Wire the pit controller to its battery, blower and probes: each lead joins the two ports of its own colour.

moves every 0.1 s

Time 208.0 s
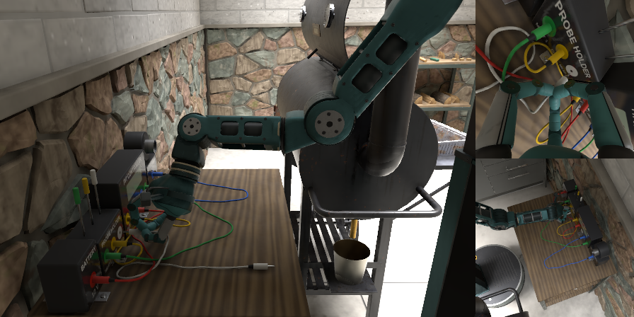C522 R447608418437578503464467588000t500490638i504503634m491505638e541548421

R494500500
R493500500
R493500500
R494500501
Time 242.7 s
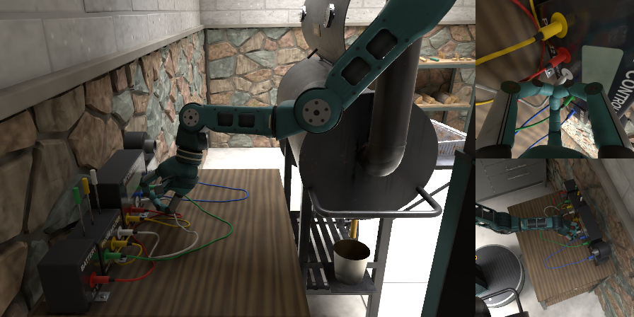C522 R446607451435571527460438568000t500490639i504502636m491505639e538545429

R498503501
R498504501t500522481i479488476m526485472
R498504501t500524478i477487472m528484468
Rt500526475i475485468m530483463
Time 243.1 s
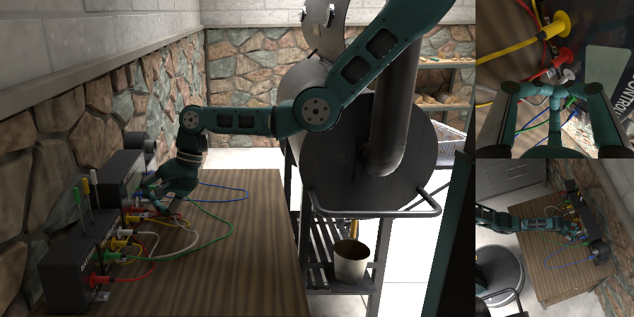C522 R445608452435571527460438568000t500490639i504502636m491505639e538544429

Rt500527474i474485466m531482461
hold
hold
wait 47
R496500501
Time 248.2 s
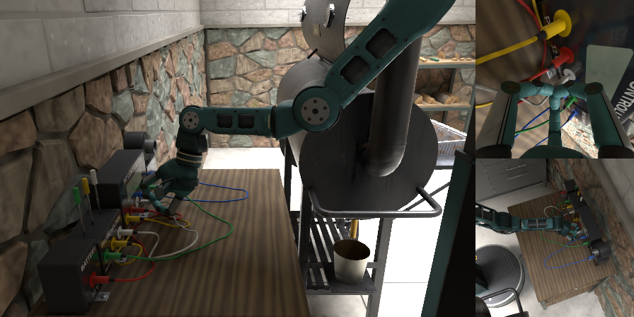C522 R445608452435571527460438568000t500490638i504502636m491505639e538544429

R494500501
R492500500
R490499500
R490499500
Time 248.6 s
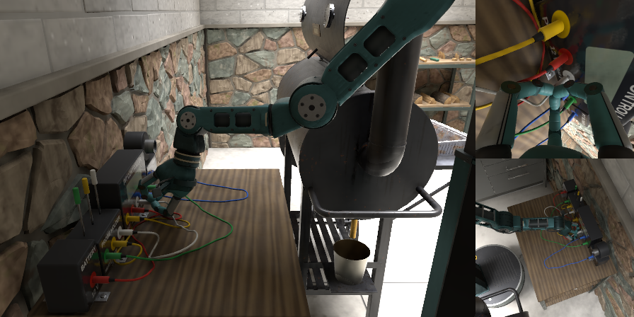C522 R444608452436572527460439568000t500490638i504502636m491505639e536542430

R488498501
R486498501
R484497501
R482497501
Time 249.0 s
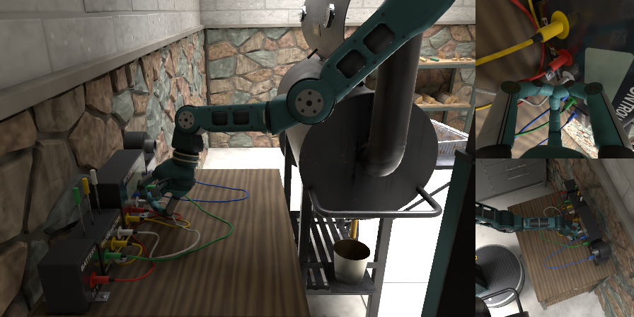C522 R444608452437573527460439568000t500490638i504502636m491505639e534541430

R480497501
R496503500500500499500i474485467
hold
hold
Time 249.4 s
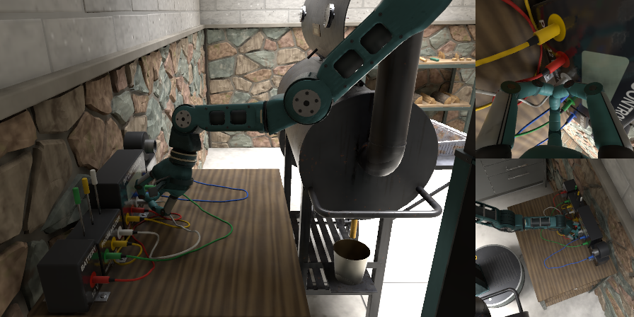C522 R443608452437573527459440568000t500490638i504502635m491505639e533540430

hold
hold
hold
hold
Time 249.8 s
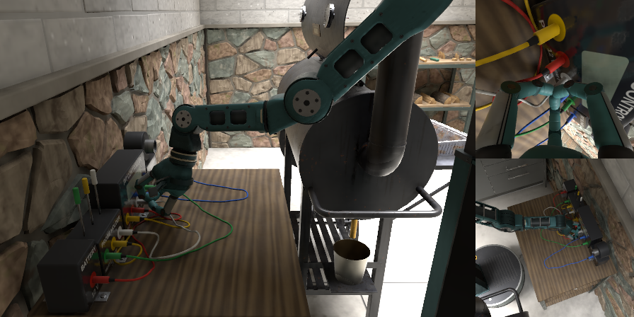C522 R443608452437573527459440568000t500490638i504502635m491505639e533540430

R501505501
R503505501
hold
hold
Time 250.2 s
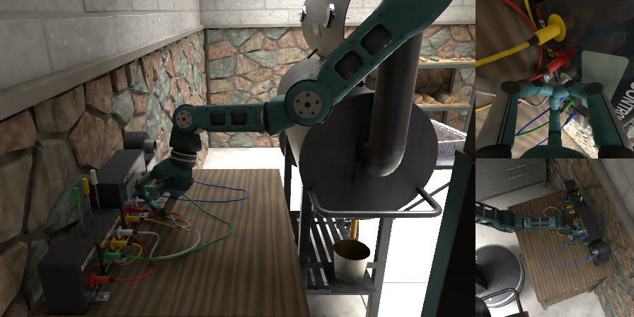C522 R443608452437573527459439568000t500490638i504502636m491505639e534541430

R500500500500500500500
hold
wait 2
R500501501m531482461
R501503501t500522479i479488474m527485469
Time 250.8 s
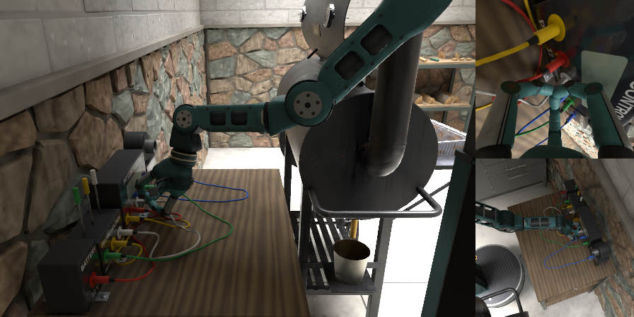C522 R443608452437572527459439568000t500490639i504502636m491505639e534541430

R504505501t500509490i493496490m513493486
Rt500496497i508504499m498501496
R504505501t500493498i510506501m494503498
Rt500492500m493504499
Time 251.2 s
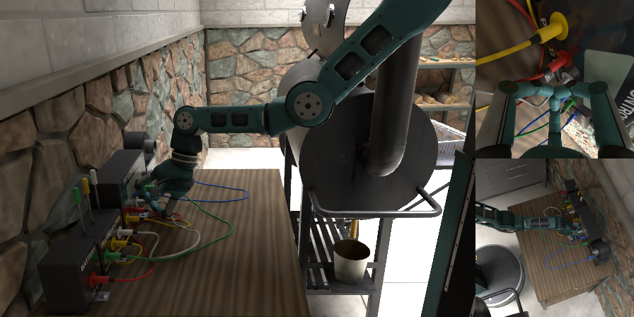C522 R443609452437572527459439568005t500488635i508505634m490506635e535542430

R502501500500500499500t500492501i507504503m493504501
Ri505503503m497502501
Ri504502502m500500501
R500501499m501499500
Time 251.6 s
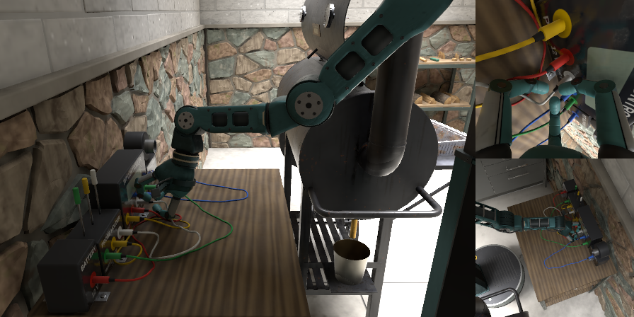C522 R444609452437573527459440568019t500481636i514508636m484509637e535541430

Rt500500501i503502502
R503497499500501500500
R507492498500502500500t500501501
R518483499500504501500t500501500i500500501
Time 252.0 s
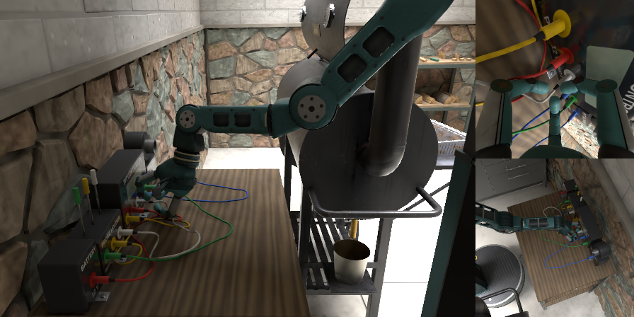C522 R446608452438573528460440569020t500481637i516509637m485509636e537543429

R530475500500506501500t500502500i499499499
R539471500500507501500i498499499
R539469500499508502500
R538469500499508502500
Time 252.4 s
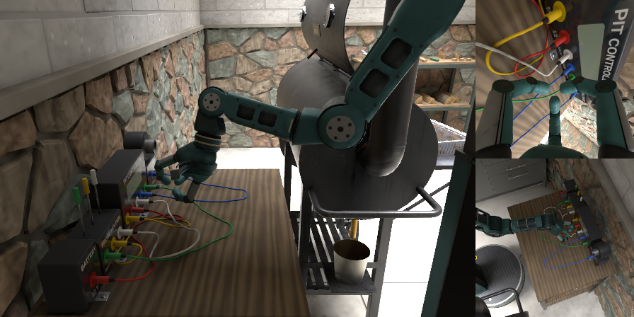C522 R460596451439572533467440573018t500483637i515509637m485509636e551553426

R536469499500507501500
R531474499500506501500
R523480499500505501500
R513488500
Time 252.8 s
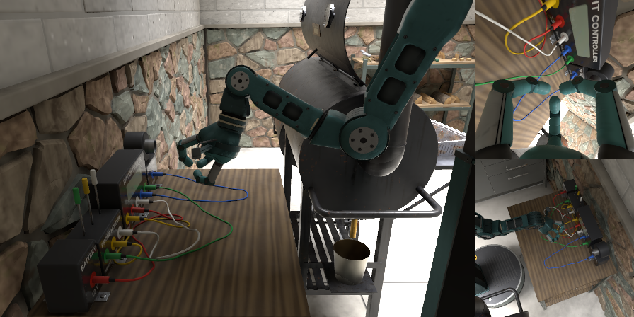C522 R473586451441571537475439575018t500483637i515509637m485509636e561557423

hold
hold
hold
R500500500
